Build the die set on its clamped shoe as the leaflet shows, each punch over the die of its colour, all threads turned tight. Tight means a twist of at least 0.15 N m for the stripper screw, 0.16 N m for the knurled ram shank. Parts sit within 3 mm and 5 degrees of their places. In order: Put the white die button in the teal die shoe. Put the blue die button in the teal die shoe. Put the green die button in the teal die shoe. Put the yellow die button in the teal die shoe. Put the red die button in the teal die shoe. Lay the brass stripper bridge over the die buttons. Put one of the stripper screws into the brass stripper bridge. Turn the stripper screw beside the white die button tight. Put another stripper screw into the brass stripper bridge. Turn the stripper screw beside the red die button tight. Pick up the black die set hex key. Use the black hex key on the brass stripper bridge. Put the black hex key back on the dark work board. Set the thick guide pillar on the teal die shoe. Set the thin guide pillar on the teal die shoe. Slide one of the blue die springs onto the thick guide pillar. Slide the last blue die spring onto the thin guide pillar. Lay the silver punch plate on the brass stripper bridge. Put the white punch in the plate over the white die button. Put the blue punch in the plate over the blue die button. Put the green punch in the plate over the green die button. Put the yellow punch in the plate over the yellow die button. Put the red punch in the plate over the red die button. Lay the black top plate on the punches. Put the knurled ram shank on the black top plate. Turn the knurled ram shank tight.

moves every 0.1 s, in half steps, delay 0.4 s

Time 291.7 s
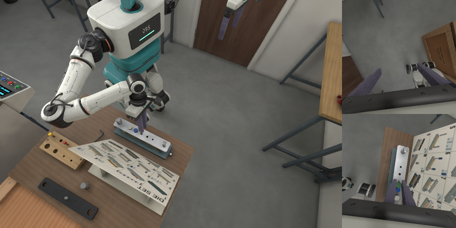C562 R469693336502597476455480413018e400641327 L576644454500600500435500424128e547584523

hold
hold
R500510498
R500520498
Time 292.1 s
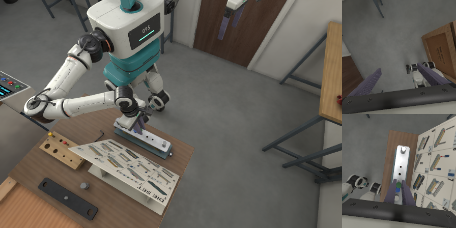C562 R468694334512599494454500411018e386638331 L576644454500600500435500424128e547584523

R499528498
R499530498
R498528500
R500520500
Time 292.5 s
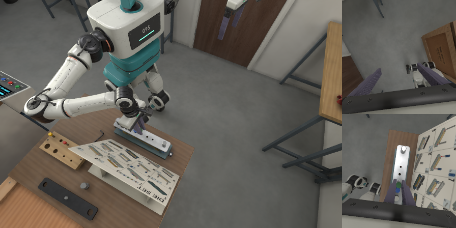C562 R468695334512599494454500411018e386638331 L576644454500600500435500424128e547584523

R500514500
R500512500
R500512500
R500512500
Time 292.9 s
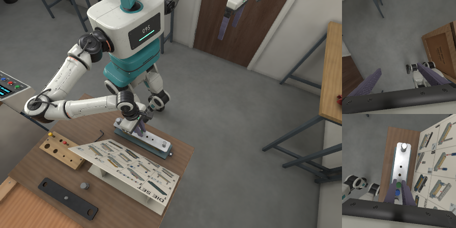C562 R468701334512599494454500411018e385640332 L576644454500600500435500424128e547584523

R500508500
hold
hold
R500502500500500500510
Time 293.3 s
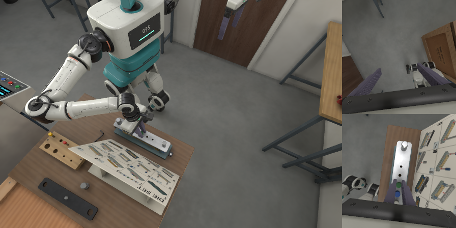C562 R468704334512599493454500411018e385640332 L576644454500600500435500424128e547584523

hold
hold
hold
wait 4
R496484501
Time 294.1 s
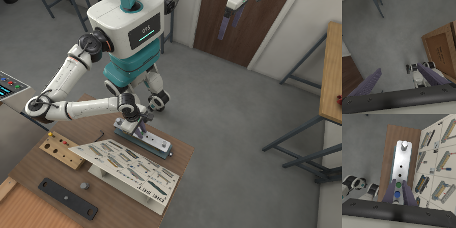C562 R468704334512599493454500411028e385641332 L576644454500600500435500424128e547584523

R485470501500496500500
R461470499499484498500
R434478500499474498506
R415486502500468498500
R409492502500464498500
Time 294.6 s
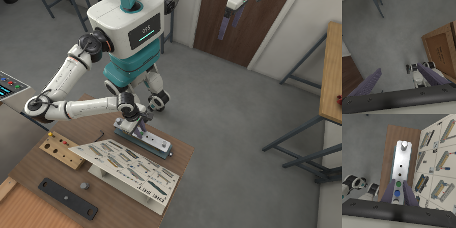C562 R467702334512599494454500411028e385640332 L576644454500600500435500424128e547584523

R407496502501464496500
R407498502501464496500
R404500503499464498500
R404500503499464498500e444464593
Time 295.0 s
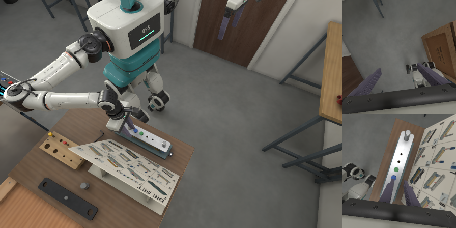C562 R452698334515599496473500404034e370633340 L576644454500600500435500424128e547584523

R405502501500462498500
R405504501500462498500
R405504501500464498500
R405504501502464499500
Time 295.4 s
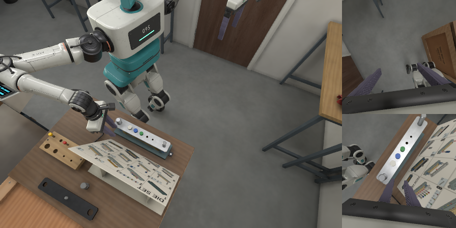C562 R431698335518598499500499400034e352620360 L576644454500600500435500424128e547584523

R404504503502462499500e484502556
R404506503500462498500e488504551
R404506503500462498500e490508543
R404506503502462499500
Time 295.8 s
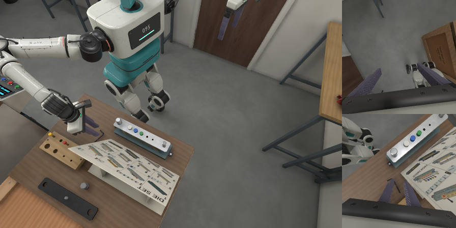C562 R410698335520598505527499404034e343615379 L576644454500600500435500424128e547584523

R404508503502462499500
R405510501502464500500
R403510501502464500500
R403512503502462500500
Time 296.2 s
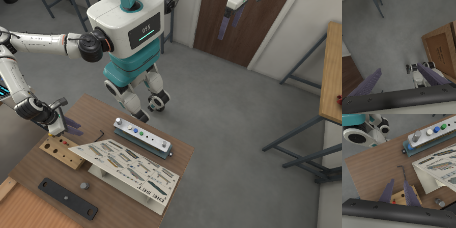C562 R389699336520597512553499415034e340616391 L576644454500600500435500424128e547584523

R404514503502462499500e498512501
R411516503502466499500e498516493
R430518501502474500500
R452518501500480502500
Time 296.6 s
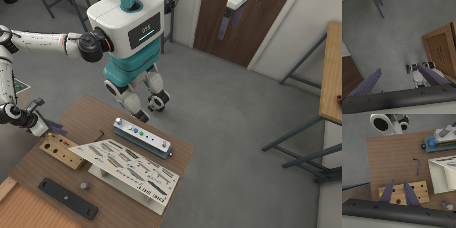C562 R368701337517597519574500433034e339617395 L576644454500600500435500424128e547584523

R475510500500490502500
hold
hold
hold
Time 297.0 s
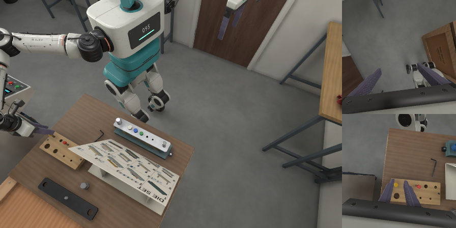C562 R351705338514596524587500451034e339619394 L576644454500600500435500424128e547583523

hold
R502516500
R502532500
R502536499
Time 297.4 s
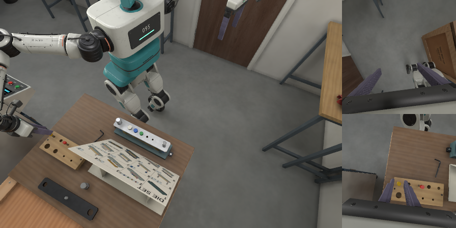C562 R349706338513596524589500454034e339620393 L576644454500600500435500424128e547583523

R502530499
R500518500
hold
hold
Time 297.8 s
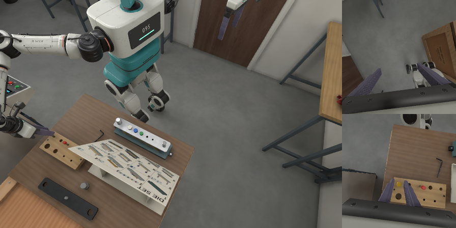C562 R349710338513596525589500454034e339621393 L576644454500600500435500424128e547583523

R502500500500500500466
hold
R500500500
hold
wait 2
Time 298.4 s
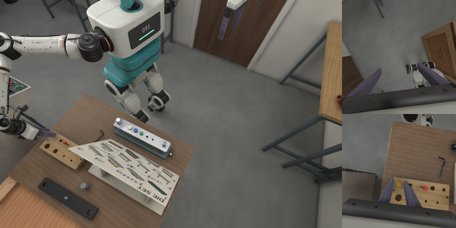C562 R349714338513596524589500454034e339622391 L576644454500600500435500424128e547583523

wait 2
R500476500
R500454500e501486515
R500442500e501486515
R506442501
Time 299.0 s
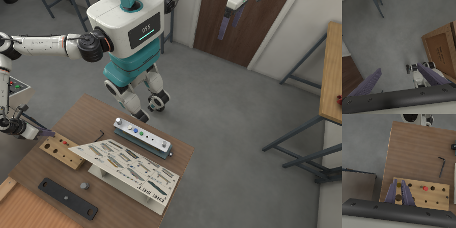C562 R349714338513596524589500454015e339622391 L576644454500600500435500424128e547583523

R529450507502506500500
R556462514503516503500
R581468516503522505500
R597472515503524505500
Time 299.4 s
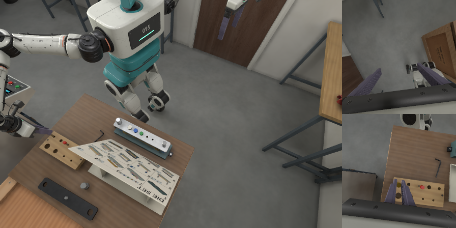C562 R349705338512596524589500454015e339620394 L576644454500600500435500424128e547584523

R601476514503526503500e504488493
R604480513505528503500e502496482
R605482509505528503500e505494470
R607482508506528501500
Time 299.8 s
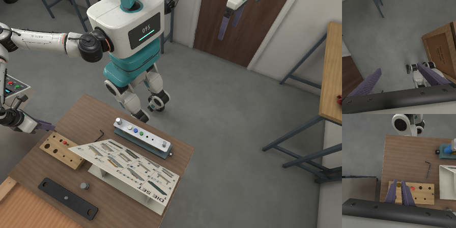C562 R361696340512596524583503445015e340615396 L576644454500600500435500424128e547583523

R608482504506530501500
R607484501505530503500
R608488497505528503500
R607488493506528501500
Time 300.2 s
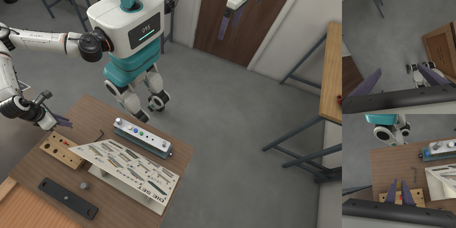C562 R383691343513596524571508430015e341612392 L576644454500600500435500424128e547583523

R608488489506530501500
R606490487506530501500e535530416
R607492485506528501500
R606492480506528501500
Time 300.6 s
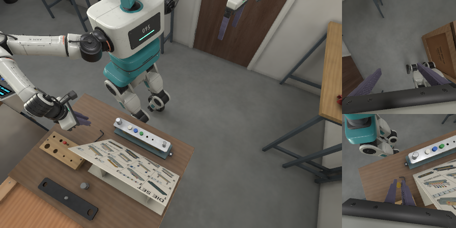C562 R407688343515596525554513417015e344611379 L576644454500600500435500424128e547584523

R606494479506530499500
R605496476506530499500
R603500474506528499500
R604504470506528501500
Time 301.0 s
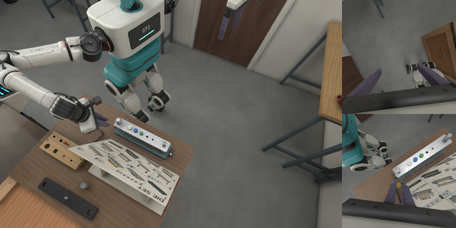C562 R430686340519595526534518408015e352617359 L576644454500600500435500424128e547583523

R601510467506528501500
R594516467504526499500
R568524475502518499500
R539528485500510498500
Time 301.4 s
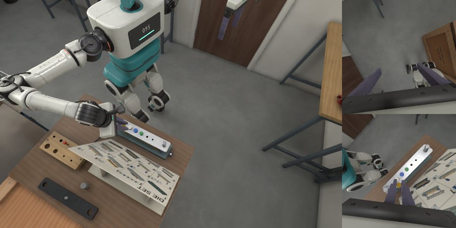C562 R454685335524593527514524404015e367629342 L576644454500600500435500424128e547583523

R516518492
R505506497500502500500
hold
hold
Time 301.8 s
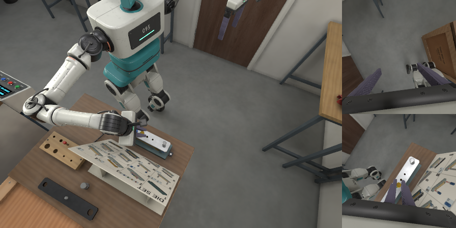C562 R473688328528593526496528404015e384641332 L576644454500600500435500424128e547583523

R500506502
R501510502
R502510500
R500506500
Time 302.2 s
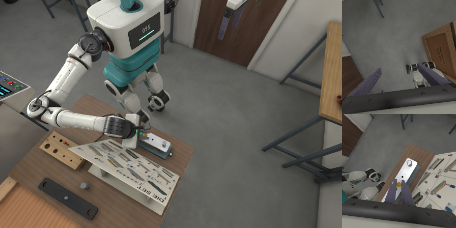C562 R475691327529592525494528404015e385642332 L576644454500600500435500424128e547583523

R500504498
hold
R499500498
R499500498496500499500
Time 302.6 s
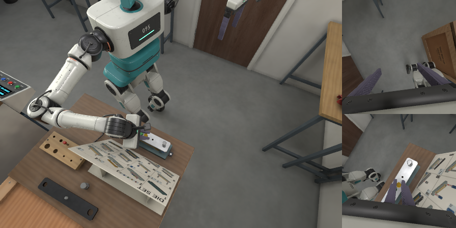C562 R476693328529592525494528404015e385643332 L576644454500600500435500424128e547584523

R499500504484500500500
R499500512470500503500
R500500516464500504500
R502500517467500502500
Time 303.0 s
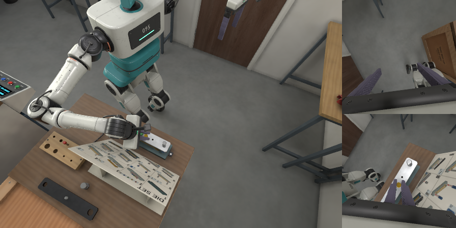C562 R476693327529592525494528404015e385643332 L576644454500600500435500424128e547584523

R502500511482500500500
hold
hold
R500510502
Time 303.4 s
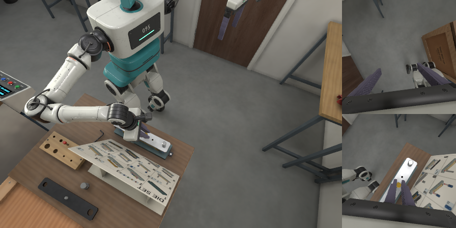C562 R476693329527596507494509401015e383641333 L576644454500600500435500424128e547583523

R500522502e498496501
R500528502
R500530502
R500528502
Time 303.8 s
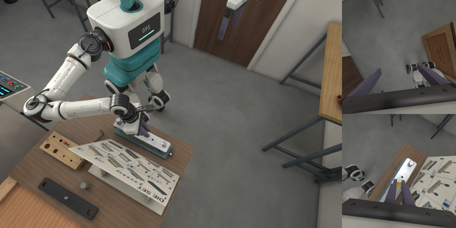C562 R476693331528596499494500400015e383641333 L576644454500600500435500424128e547583523

R500520502
R500514502
R500514502
R500514502
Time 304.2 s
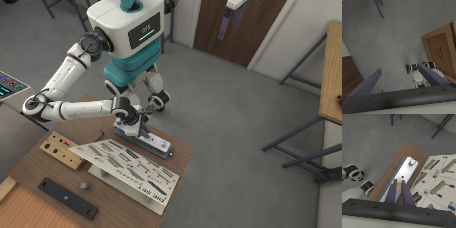C562 R476699331528596499494500400015e382641333 L576644454500600500435500424128e547583523

R500512502
hold
R500502502
hold
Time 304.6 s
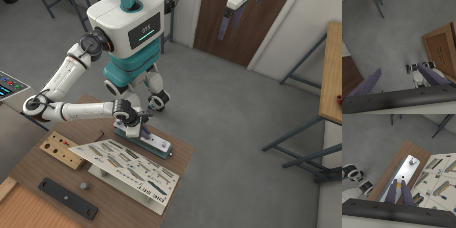C562 R476703331528596499494500400015e382642333 L576644454500600500435500424128e547583523

hold
R500502502500500500510
hold
hold
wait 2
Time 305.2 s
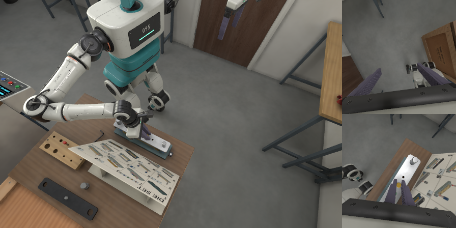C562 R476704331528596499494500400015e382642333 L576644454500600500435500424128e547583523

hold
R498480500
R492458498500502502500
R466442496499504504500
R437440495501506504506
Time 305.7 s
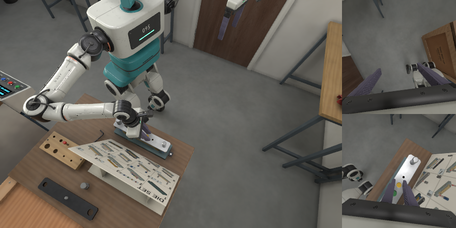C562 R476704331528596498494500400026e382642333 L576644454500600500435500424128e547583523

R417452494501510506500
R407466494502510507500
R401476494502510509500
R399484494502512509500
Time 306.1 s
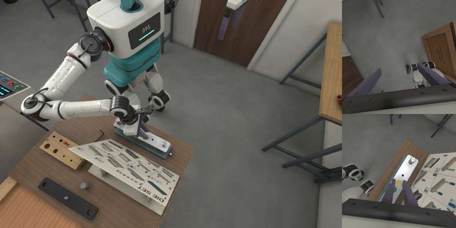C562 R472696331526596498493500400025e380639334 L576644454500600500435500424128e547583523

R399490494502512509500e437450571
R399494494502512509500
R399498494502510509500
R399500494502510509500
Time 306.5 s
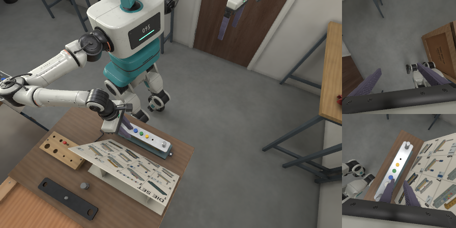C562 R452688329522598497485500401031e364627345 L576644454500600500435500424128e547583523

R399502494502512509500
R399506494502512509500
R399510494502512507500
R397514493502512507500e483488560
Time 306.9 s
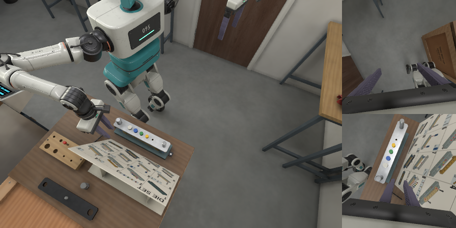C562 R430686328515599496476500403031e351616362 L576644454500600500435500424128e547584523

R399518494502512509500e488494549
R401524494502512509500
R402530495502510509500
R407536494504510509500
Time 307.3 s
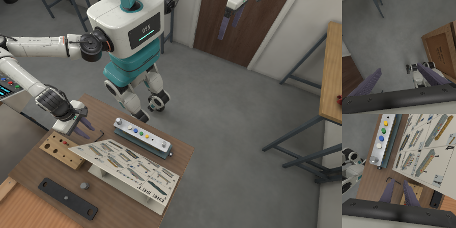C562 R408688327510599497468500405031e345609378 L576644454500600500435500424128e547584523

R417546496504510507500
R429556495502508507500
R453552497e497512497
R478542499500502502500e497514495
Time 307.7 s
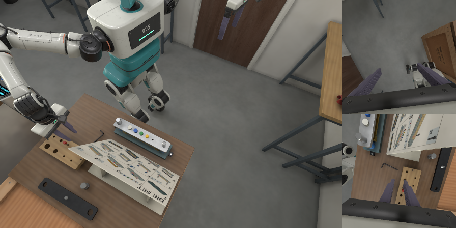C562 R385693326505600498460500409031e343608389 L576644454500600500435500424128e547584523

R492522500
R498506500
hold
hold
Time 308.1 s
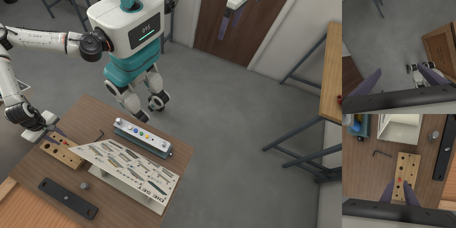C562 R370704325501600501455501411031e342609389 L576644454500600500435500424128e547584523

R502516500
R502532499
R502536499
R500530500
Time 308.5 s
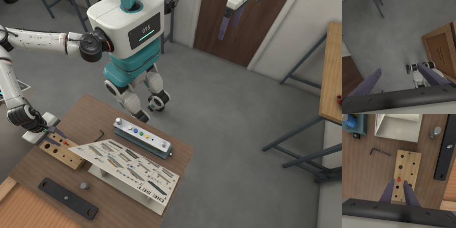C562 R369707325500600500454500411031e342610389 L576644454500600500435500424128e547584523

R500516500
hold
hold
R500500500500500500468
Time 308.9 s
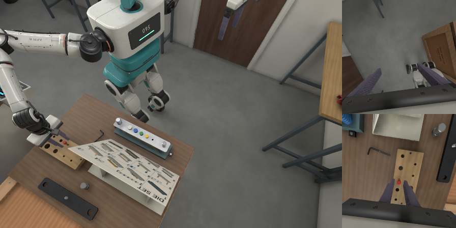C562 R370713325500600500454500411031e342611386 L576644454500600500435500424128e547584523

hold
hold
hold
hold
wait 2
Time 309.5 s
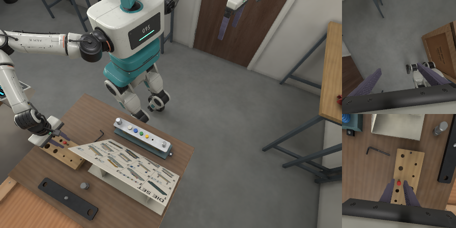C562 R370714325500600500454500411028e342611385 L576644454500600500435500424128e547584523

hold
R500478500
R500456500
R500442500e496492524
R500436500
R500430500
